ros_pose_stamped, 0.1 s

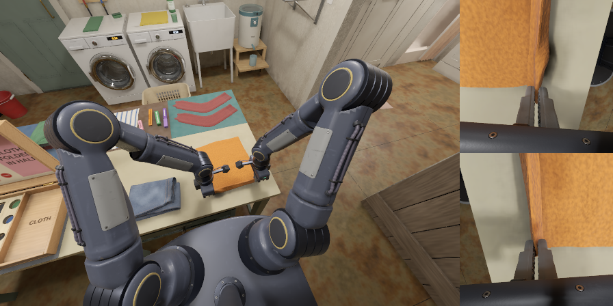R 329 -233 854, -4 0 -100, 100 0 -4, 4. L 326 -7 854, -5 0 -100, -100 0 5, 4. Base. Head -16 56. Camera 41 -21 1556, 54 -16 -83, -28 -96 0
right_pose: {position: {x: 0.3294, y: -0.2334, z: 0.8540}, orientation: {x: -0.708, y: -0.706, z: 0.017, w: 0.015}}
right_gripper: {position: 0.0044}
left_pose: {position: {x: 0.3263, y: -0.0065, z: 0.8542}, orientation: {x: 0.707, y: -0.707, z: -0.017, w: 0.019}}
left_gripper: {position: 0.0043}
base: {forward: 0.0000, left: 0.0000, turn_left: 0.000}
head: {pan: -0.282, tilt: 0.971}

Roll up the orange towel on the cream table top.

right_pose: {position: {x: 0.3366, y: -0.2331, z: 0.8571}, orientation: {x: -0.705, y: -0.703, z: 0.070, w: 0.066}}
right_gripper: {position: 0.0000}
left_pose: {position: {x: 0.3346, y: -0.0056, z: 0.8574}, orientation: {x: 0.704, y: -0.704, z: -0.067, w: 0.066}}
left_gripper: {position: 0.0021}
base: {forward: 0.0000, left: 0.0002, turn_left: 0.000}
